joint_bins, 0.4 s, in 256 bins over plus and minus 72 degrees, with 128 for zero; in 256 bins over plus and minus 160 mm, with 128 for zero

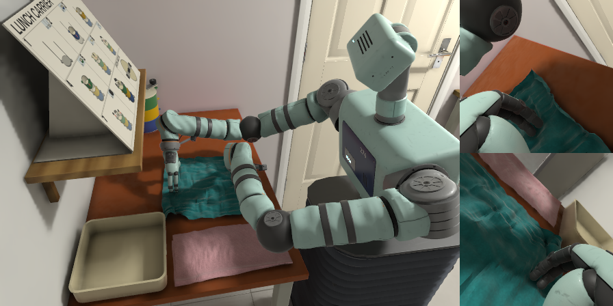R joints 61 30 -8 60 107 -116 -29, 619 -201 23, 0 1 -100, 10 99 1, 44, tips 12 11 104, 18 68 105, 4 67 105. L joints 86 12 -71 83 91 -62 13, 414 -199 23, -1 -1 -100, 0 100 -1, 44, tips 12 -11 104, 18 -68 105, 4 -67 105. Torso joints 176. Base. Camera 551 629 753, -11 -80 -59, -99 13 1

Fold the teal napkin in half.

127 127 128 126 125 131 124 141 128 128 128 128 128 128 128 128 128 126 127 127 126 126 130 126 141 128 128 128 128 128 128 128 128 128 128 128 128 128
